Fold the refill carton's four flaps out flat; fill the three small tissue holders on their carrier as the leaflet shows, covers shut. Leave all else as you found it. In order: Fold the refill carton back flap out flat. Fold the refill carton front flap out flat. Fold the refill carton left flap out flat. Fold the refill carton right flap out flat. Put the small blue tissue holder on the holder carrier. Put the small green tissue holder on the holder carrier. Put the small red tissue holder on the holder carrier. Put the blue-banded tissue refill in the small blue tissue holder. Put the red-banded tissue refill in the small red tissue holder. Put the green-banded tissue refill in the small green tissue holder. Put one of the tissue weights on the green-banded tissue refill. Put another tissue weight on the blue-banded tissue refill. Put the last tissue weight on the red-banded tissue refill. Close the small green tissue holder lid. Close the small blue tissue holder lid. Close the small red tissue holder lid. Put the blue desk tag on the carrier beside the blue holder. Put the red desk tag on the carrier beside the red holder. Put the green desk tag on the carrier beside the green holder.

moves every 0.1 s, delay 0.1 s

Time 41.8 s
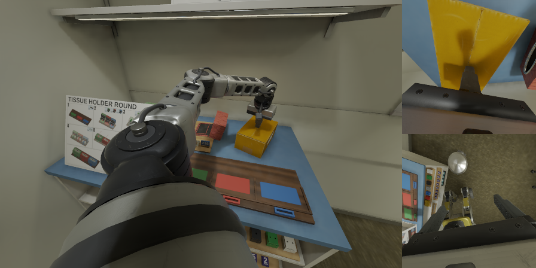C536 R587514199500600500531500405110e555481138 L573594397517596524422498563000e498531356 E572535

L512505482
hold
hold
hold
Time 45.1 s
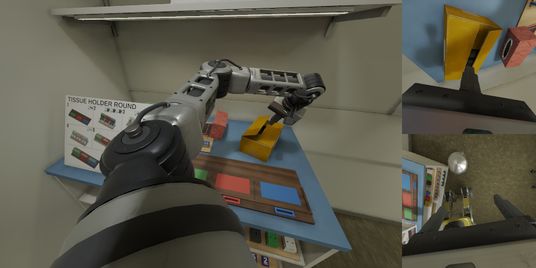C536 R587514199500600500531500405110e555481138 L578580385486587547424460551000e517526349 E572535

hold
L499501502
hold
hold
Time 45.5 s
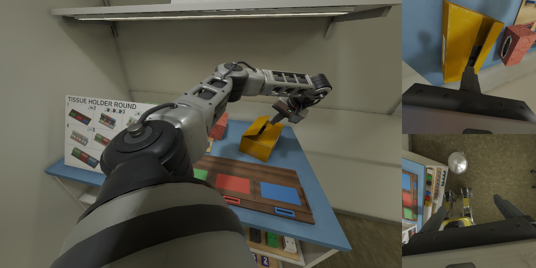C536 R587514199500600500531500405110e555481138 L579581387482587547425457550000e519527348 E572535

hold
L496518509
L493533517499500499500
L494529515
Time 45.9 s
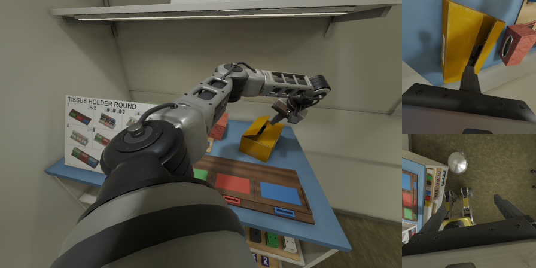C536 R587514199500600500531500405110e555481138 L578586389482586547425457550000e518530349 E572535

L496512508
L493496506
L488486510
L486481512
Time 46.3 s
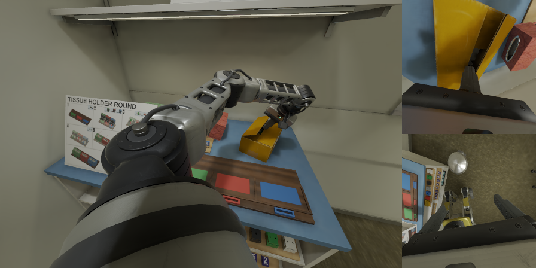C536 R587514199500600500531500405110e555481138 L575590394483587546424458550000e515530350 E572535

L485481512
L483485512499500498500
L482489513497500496500
L481493514496501495500
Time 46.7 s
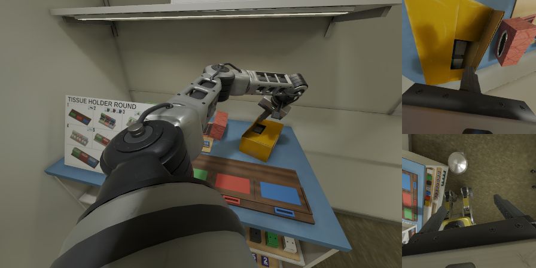C536 R587514199500600500531500405110e555481138 L568582399485588545423461551000e507528353 E572535

L482496514496501495500
L489498509497501496500
hold
L500500500
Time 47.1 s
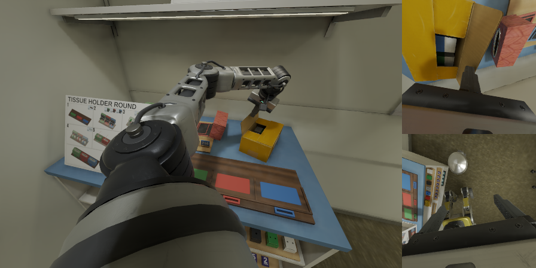C536 R587514199500600500531500405110e555481138 L562581404491591541422468554000e500528355 E572535

hold
hold
hold
hold
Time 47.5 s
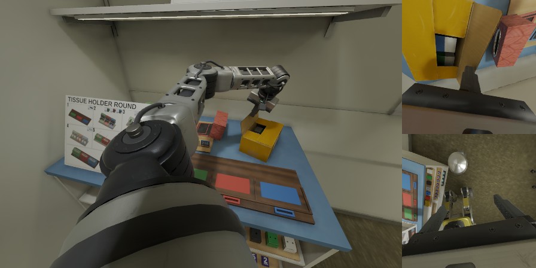C536 R587514199500600500531500405110e555481138 L562581404491591541422468554000e500528355 E572535

L499501501
L492504506498500498500
L485507511496500495500
L482511513495501494500
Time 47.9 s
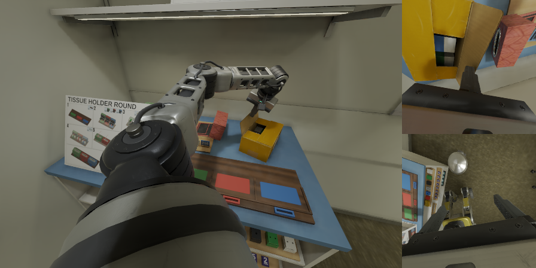C536 R587514199500600500531500405110e555481138 L560582405493592539421471555000e496529356 E572535

L484514512495501494500
L487518510495501494500
L490521507495501493500
L494524504494501493500
